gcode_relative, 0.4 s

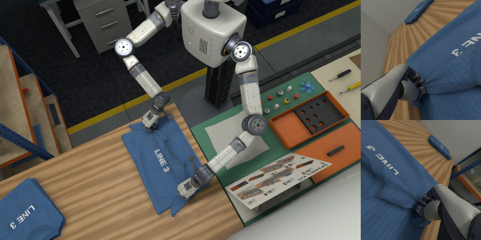R 541 25 827, -2 0 -100, 99 -14 -2, 0, tips 18 46 122, 16 61 127, 3 52 123, -13 50 122, -27 51 109. L 667 401 826, -2 1 -100, -95 32 2, 0, tips 17 -43 123, 22 -60 127, 4 -57 126, -12 -50 122, -28 -52 109. Base. Camera 820 589 2201, -28 -32 -91, -69 72 -4

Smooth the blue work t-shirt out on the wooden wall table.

T1 G91 G1 X-2.7 Y1.7 Z-0.5 A0.0 B-0.8 C0.1 S0.0
T2 G91 G1 X-3.2 Y0.5 Z0.3 A-0.5 B-0.6 C0.1 S0.0
T2 M100 (index) 0.1 1.6 0.1
